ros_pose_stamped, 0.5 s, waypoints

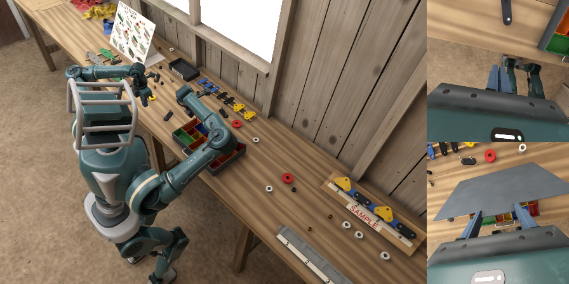R 464 5 244, 40 0 -92, 1 -100 0, 70. L 349 318 178, 0 0 -100, 0 -100 0, 3. Base. Camera -172 -774 1274, 43 47 -77, 74 -67 1
right_pose: {position: {x: 0.4638, y: 0.0048, z: 0.2441}, orientation: {x: -0.979, y: -0.005, z: -0.205, w: 0.000}}
right_gripper: {position: 0.0698}
left_pose: {position: {x: 0.3494, y: 0.3180, z: 0.1777}, orientation: {x: -1.000, y: 0.002, z: 0.000, w: 0.002}}
left_gripper: {position: 0.0029}
base: {forward: 0.0000, left: 0.0000, turn_left: 0.000}

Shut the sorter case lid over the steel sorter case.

right_pose: {position: {x: 0.3973, y: 0.0048, z: 0.1485}, orientation: {x: -0.993, y: -0.005, z: -0.115, w: -0.005}}
right_gripper: {position: 0.0553}
left_pose: {position: {x: 0.3499, y: 0.3177, z: 0.1778}, orientation: {x: -1.000, y: 0.003, z: 0.000, w: 0.003}}
left_gripper: {position: 0.0065}
base: {forward: 0.0002, left: -0.0001, turn_left: 0.000}
